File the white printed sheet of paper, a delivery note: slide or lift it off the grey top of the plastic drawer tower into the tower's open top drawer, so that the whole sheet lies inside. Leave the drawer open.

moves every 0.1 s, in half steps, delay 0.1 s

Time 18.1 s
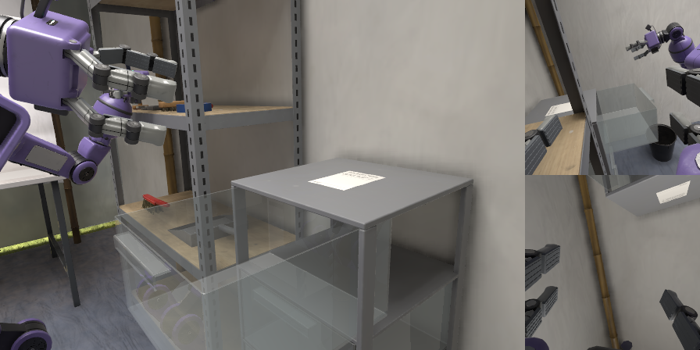C514 R474503362592529526487461591128e391558312 L417498510551507414414496449128e341563547

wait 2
R501500501503500500500
R504498504506500503500
R507496507510500504500
R509496511513500504500e506490497
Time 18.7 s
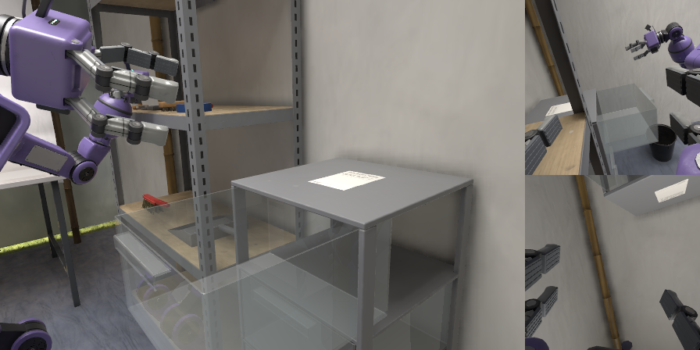C514 R475503362592529527488457590128e392557312 L417498509551507414414496449128e341563547

R512496514517502505500e507488495
R515494514520502508500e514486497
R518492516524502509500e514484497
R519492520529502510500e513482495
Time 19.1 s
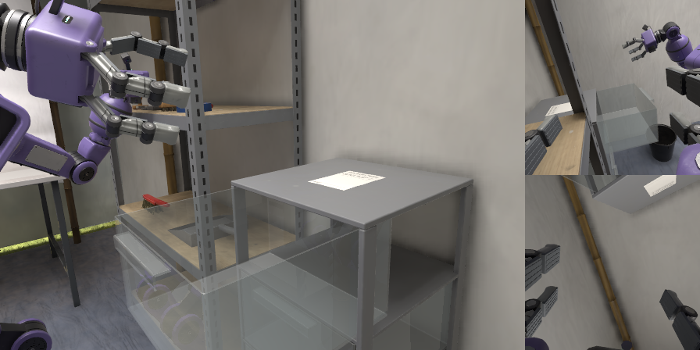C514 R479502366590530531492441580128e395554311 L418498509551507414414496449128e341563547

R521492525530502511500e521480498
R524492527533504514500e524478498
R525492529536504517500e522476496
R527492530538504518500e522474496
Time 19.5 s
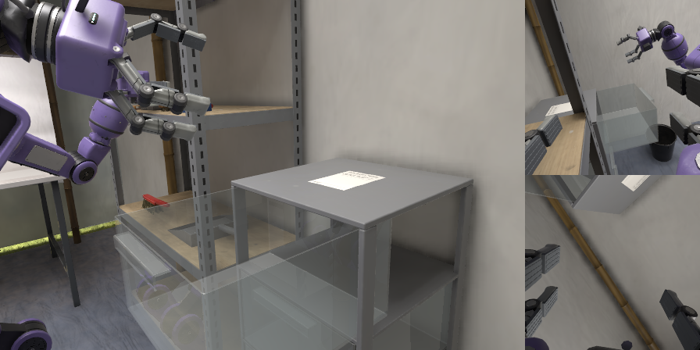C514 R484500372588531536501423564128e400549310 L418498510551507414414496449128e341563547

R530494533540506521500e524474498
R531494537545506522500e524472500
R531494540545508525500e531470502
R533496541545510528500e530466500
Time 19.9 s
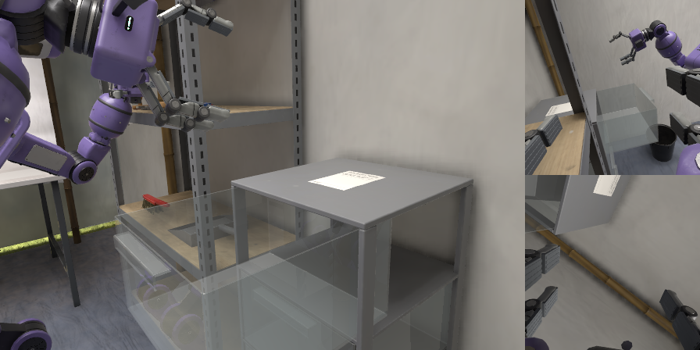C514 R491499380584533542519408535128e406542310 L417498509551507414414496449128e341563547

R536498544546510529500e528464502
R534500545548510531500e530466506
R534502545550512535500e531464507
R535502548550514535500e533464509
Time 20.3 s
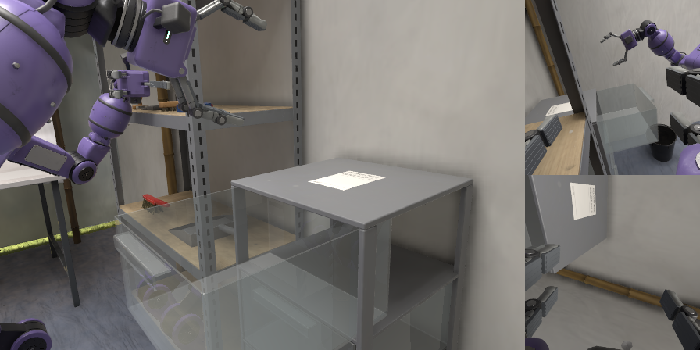C514 R499498390579536548543410497128e413534311 L418498509551507414414496449128e341563547

R536506549550516538500e532458510
R536508549548518539500e532460510
R536510549548520539500e532462513
R536514549548522542500e533462517
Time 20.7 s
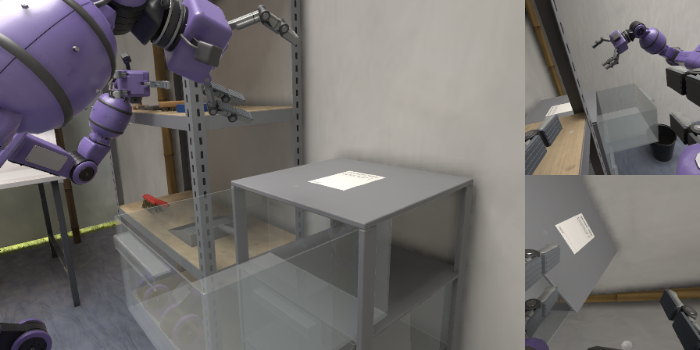C514 R507501401575541552564435459128e420525313 L418498509551507414414495449128e341563548

R536512549547522541500e530458517
R536518547546524542500e531458520
R534520545546526542500e529460521
R534522545544526541500e529460524
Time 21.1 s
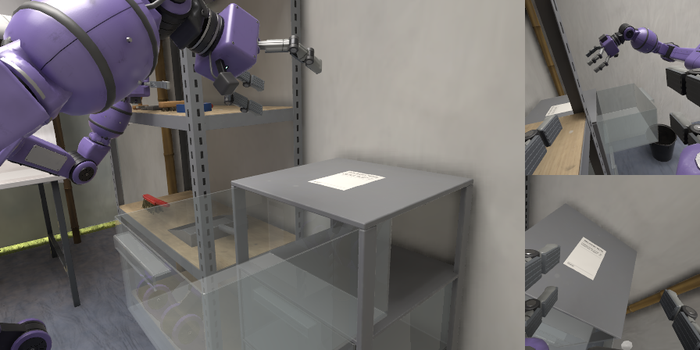C514 R516505413571545554567484427128e427515318 L418498509551507414414496449128e341563547

R534522542541528541500e528466523
R533522541541528541500e526466524
R531524540540528539500e525466526
R530526536538530538500e522464526
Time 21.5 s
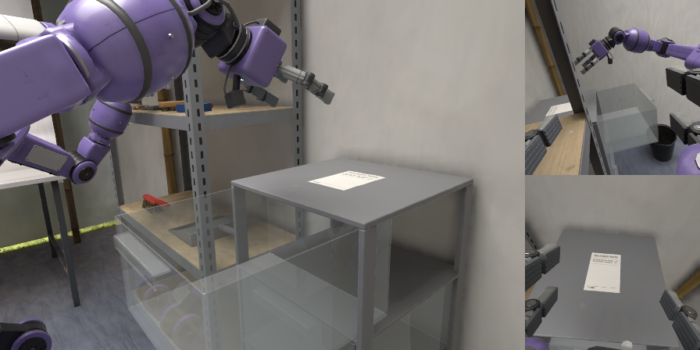C514 R523509421568550554550522417128e434507324 L417498509551507414414496449128e341563547

R530524533537530537500
R528524531535530535500
R527524530534530531500
R527522527532530530500
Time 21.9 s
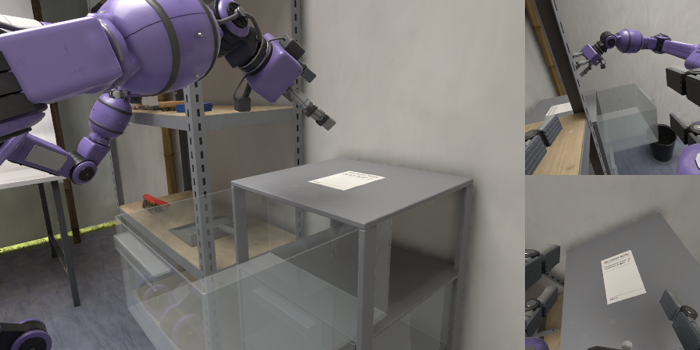C514 R530515429567553552516558420128e439500330 L418498509551507414414496449128e341563547

R526520524531528528500
R524520522528528526500
R522520520526526524500
R521518519525526523500
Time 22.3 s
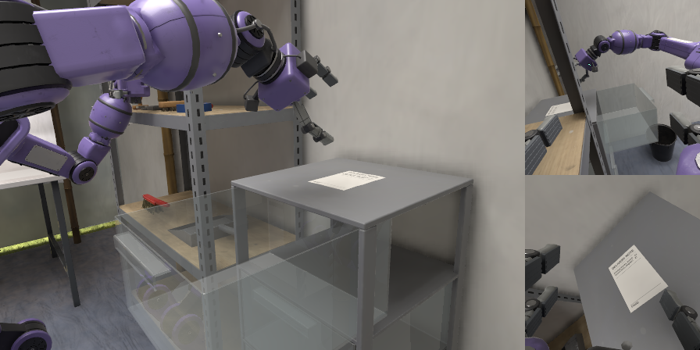C514 R536520434567555550486575435128e442494336 L417498509551507414414496449128e341563547

R519516515522524520500
R518514513522522517500
R517514511520520516500
R515510511518518513500
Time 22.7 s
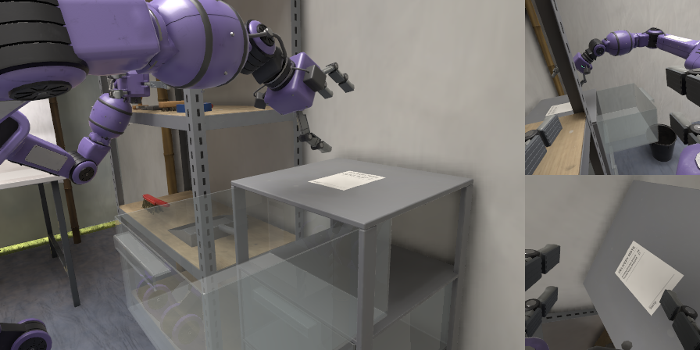C514 R540523436567557548468580450128e445490342 L417498509551507414414496449128e341563547

R513508509515516511500
R510508507512514511500
R509506505510512509500
R509506505509508505500
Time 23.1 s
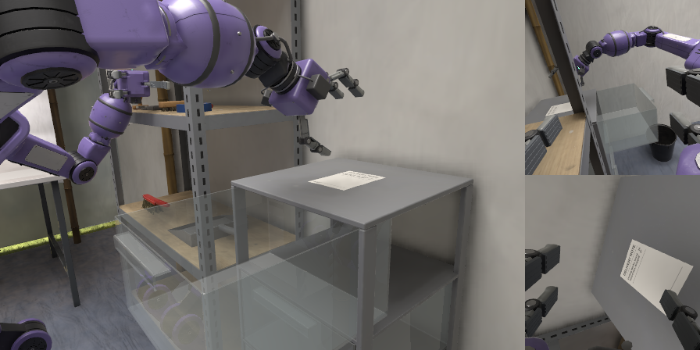C514 R542524438567558546456582463128e446488345 L418498509551507414414496449128e341563547

R506504505507506504500
R503502503504504504500
R501500501501502501500
hold
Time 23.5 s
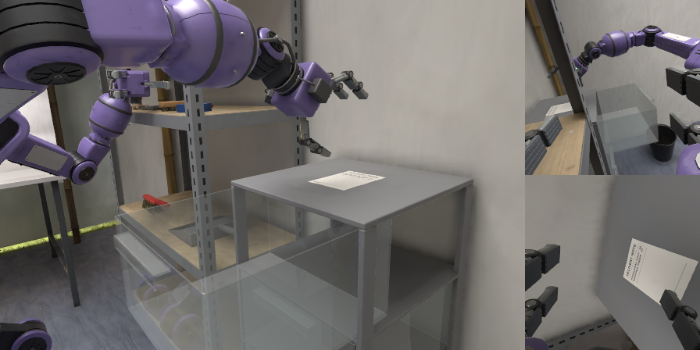C514 R543525439568557546453582468128e447487346 L417498510551507414414496449128e341563547

hold
R505522507500500500460
R509544514500500500460
R512552516500500500460
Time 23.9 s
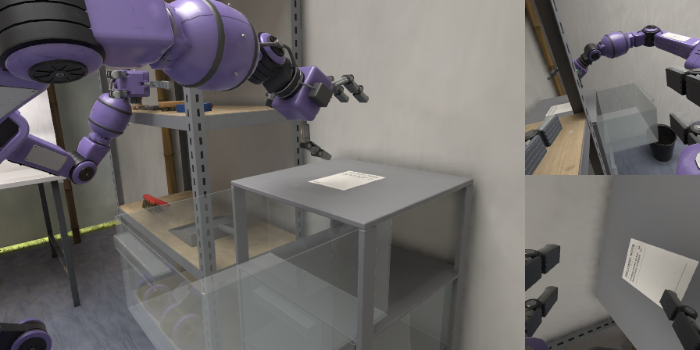C514 R544530440568558546452582468128e447486349 L417498509551507414414496449128e341563547

R511550518
R509546517500498500460
R508542515500498500460
R509546517501500499460
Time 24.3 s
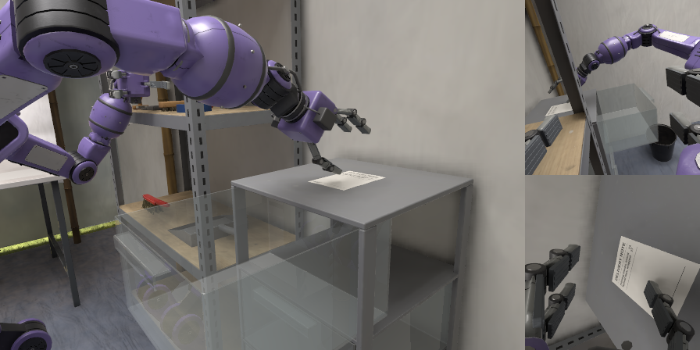C514 R547541445567557547453582468088e450485355 L417498509551507414414496449128e341563547

R509550517500500500462
R497538503500500500500
R478522485
R455508464
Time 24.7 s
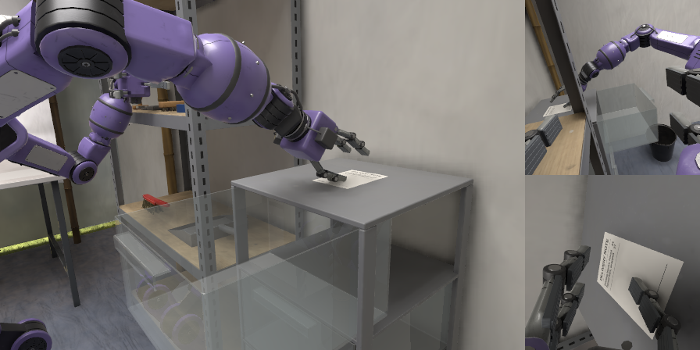C514 R545549445568557546453582468050e451486356 L418498510551507414414496449128e341563547

R437500450
R424500441
R420500437
R420502437
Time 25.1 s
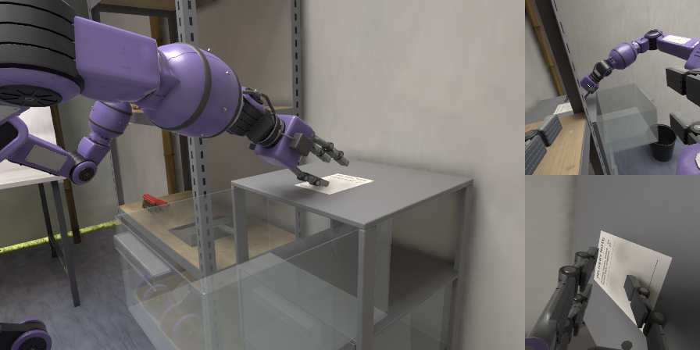C514 R527548431568556547453583468049e442497335 L417498510551507414414496449128e341563547

R424502441e443560423
R440500453
R456496465
R472482480
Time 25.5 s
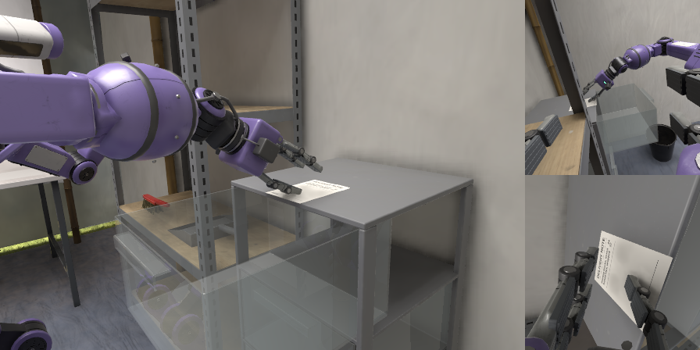C514 R516548422568556547453583468049e430507321 L417498509551507414414496449128e341563548

R481468485
R472470480500498500500
R459484468503496497500
R447498457504494496500e433538452
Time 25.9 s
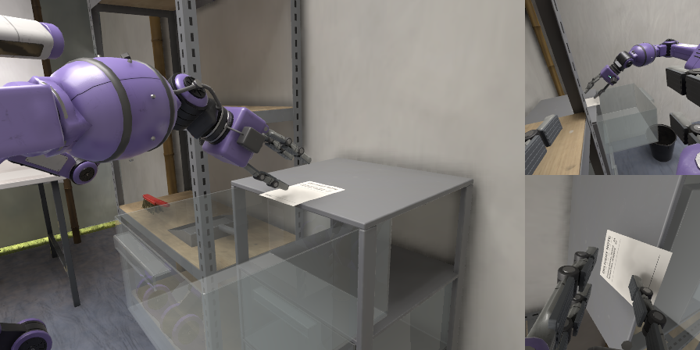C514 R509542417568556548455583468050e423513315 L418498510551507414414496449128e341563547

R440506453505494494500e420536451
R449506461504496496500e430534460
R463504472503496497500e451524474
R482504487e470508489
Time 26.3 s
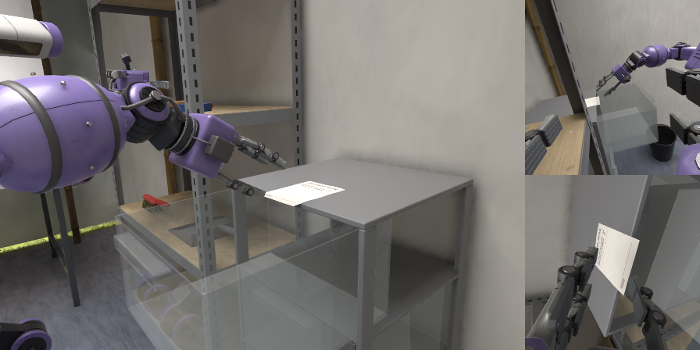C514 R498543408568551552459586469050e408520307 L417498509551507414414496449128e341563547

hold
hold
hold
R518496516
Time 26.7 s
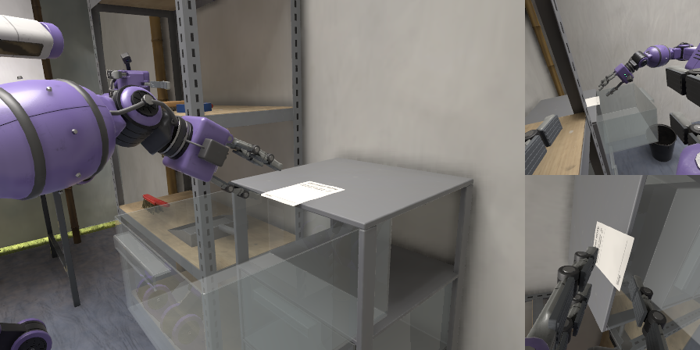C514 R497543408568551553459586469050e407520306 L418498509551507414414496449128e341563547

R538492535499500499500
R557492547
R567490554e577460546
R569492552
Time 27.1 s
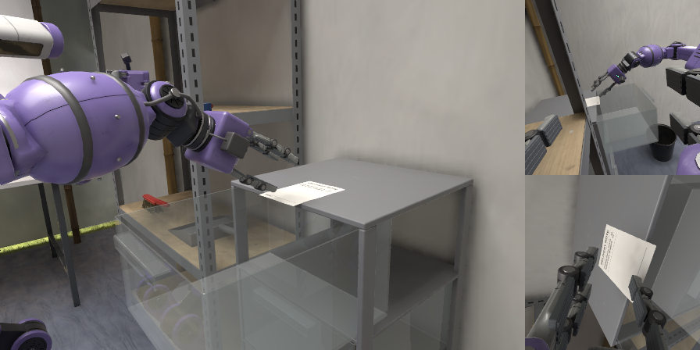C514 R511541419568552552459586468050e422514314 L418498509551507414414496449128e341563547

R563500550
R547514538
R529526521
R510530507
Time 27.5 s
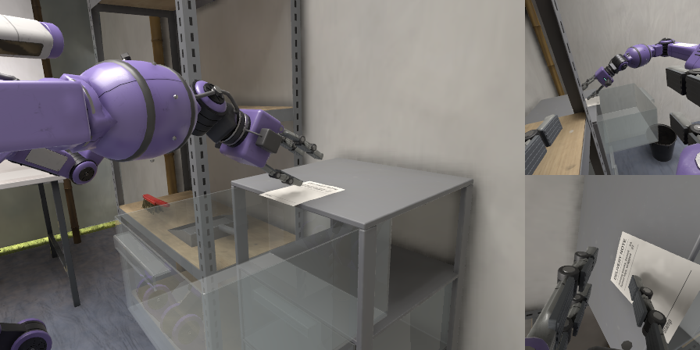C514 R520544426568552552459586468050e432507322 L418498510551507414414496449128e341563547

R496528496
R485518489
R481510485
R480502484e479510481
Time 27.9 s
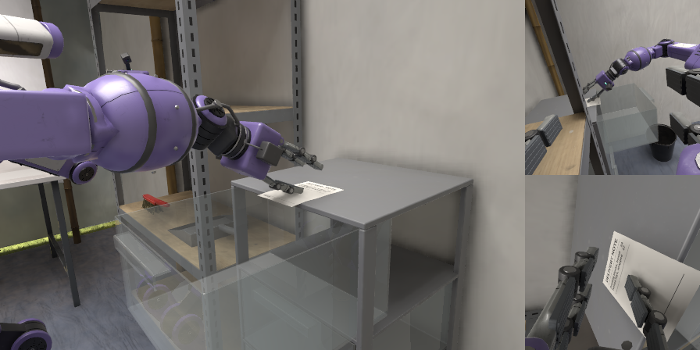C514 R517548424568551552460586468048e430510320 L417498510551507414414496449128e341563547

R481496482e481506485
R484480485
R482466487
R471470479
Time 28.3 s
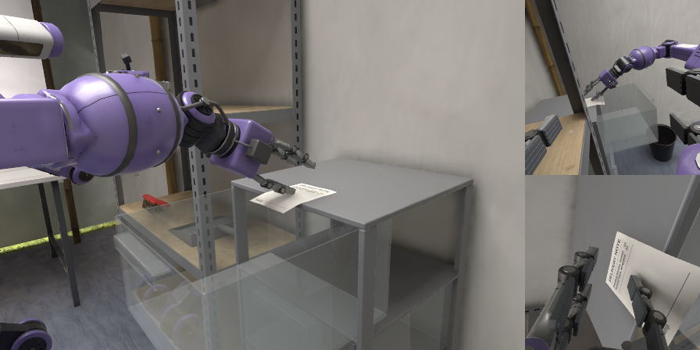C514 R513544420568551552460586468050e426512317 L418498510551507414414496449128e341563547

R456482468
R447496457e442526463
R442506454e435524464
R452506461e442520471
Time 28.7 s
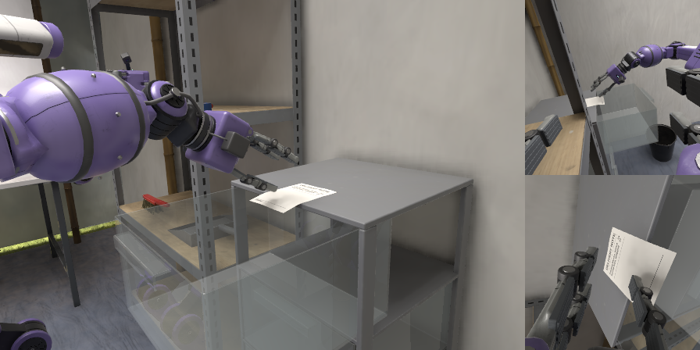C514 R500543411568551552460586468050e413517309 L417498509551507414414496449128e341563547

R466506472500498500500
R484504485
hold
hold
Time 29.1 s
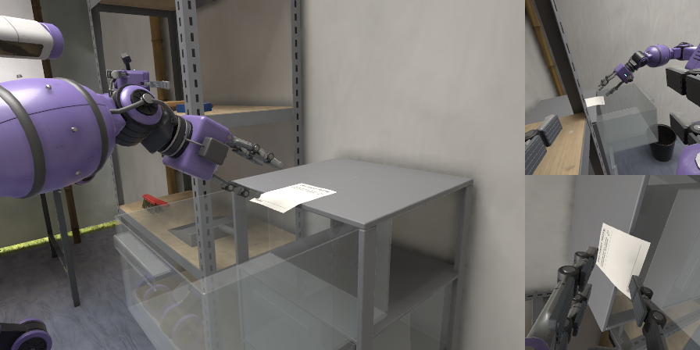C514 R497543408568551553460586468050e407519306 L417498509551507414414496449128e341563548

hold
R500526500
R500550500500498503500
R506554503
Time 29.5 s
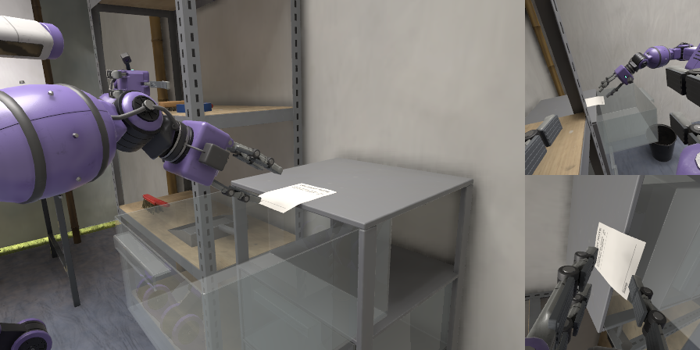C514 R497550408567552553459585468050e407521306 L417498509551507414414496449128e341563548

R513548509
R523530519e530498514
R532508524e539486517
R523492519e529488513
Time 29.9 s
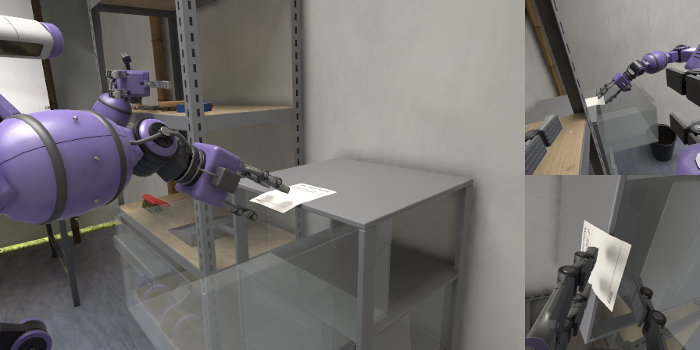C514 R502555411567552553459586468050e413521309 L418498509551507414414496449128e341563548

R510480509500500500460
R501480501503500497460
R499490499504500496460
R500494500505500494500
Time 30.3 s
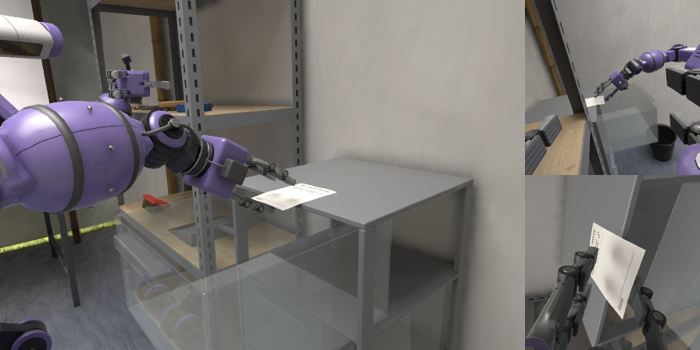C514 R503552413568549554461587470047e414521309 L417498510551507414414496449128e341563547

R500494500505500494500
R500494500504500496466
R499494499503500494500
R499496499503500494500
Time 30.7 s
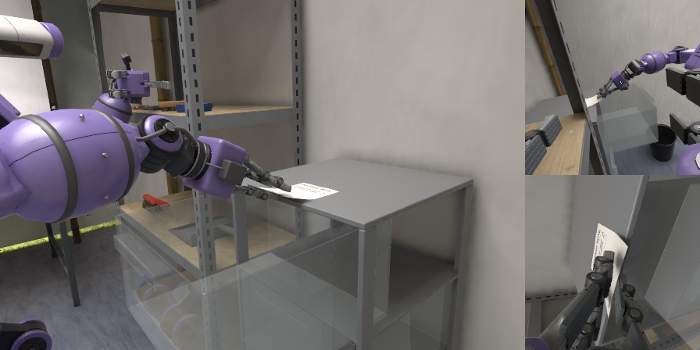C514 R503550412570545556465589472010e412525309 L417498509551507414414496449128e341563547

R500496500504500496500
R500494500504500496500
R500494500504500496500
R500494500505500494500
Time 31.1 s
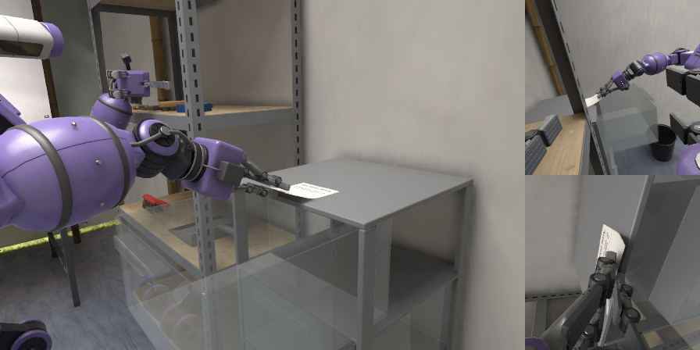C514 R503549412571540557468592475004e410528308 L417498509551507414414496449128e341563547

R500492500505500494500
R506480505
R515464514501500499500
R518448513500500500500e526462507
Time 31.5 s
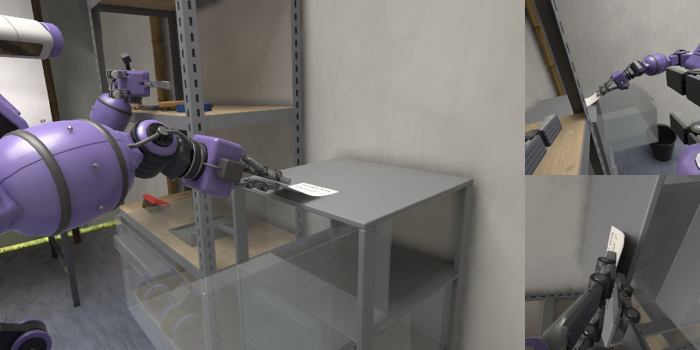C514 R505545414572537558471593477004e412528309 L417498509551507414414496449128e341563547

R513436509497500503500
R500430497491500510500
R488430489486500515500
R481440488488500516500
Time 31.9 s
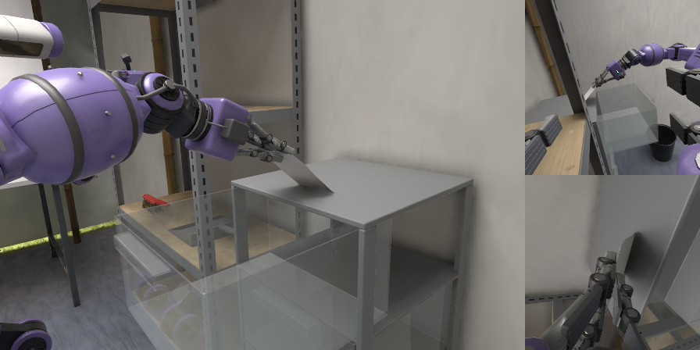C514 R505530414569546556464589472004e416516310 L417498510551507414414496449128e341563547

R481454488489500515500
R490476491492500509500
hold
hold
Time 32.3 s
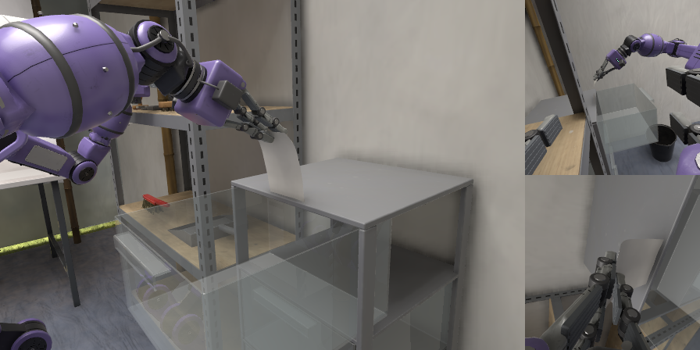C514 R502523412566554553458584467004e417513311 L417498510551507414414496449128e341563547

hold
hold
hold
hold
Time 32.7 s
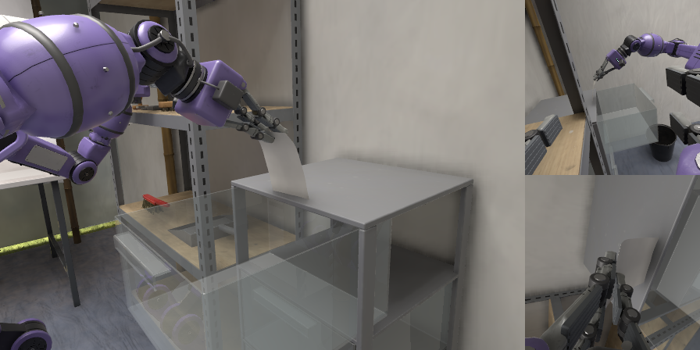C514 R503524412566554553458584467004e417513311 L417498509551507414414496449128e341563547

hold
hold
hold
hold
R480500484496500504500
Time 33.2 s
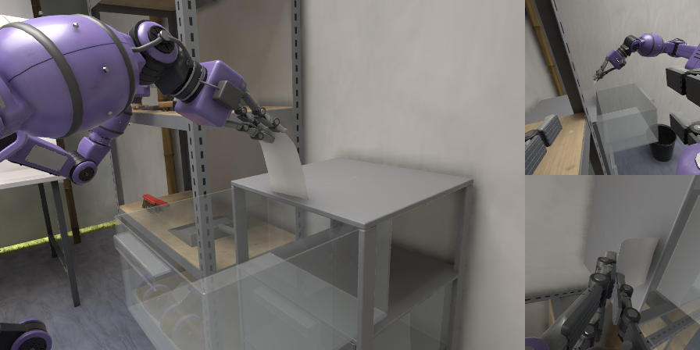C514 R503524412566553553458584467004e417513311 L417498509551507414414496449128e341563547

R458502466492500512500
R444514457489500515500e462506479
R447534457486500515500e461504480
R465564470488500513500e468506484
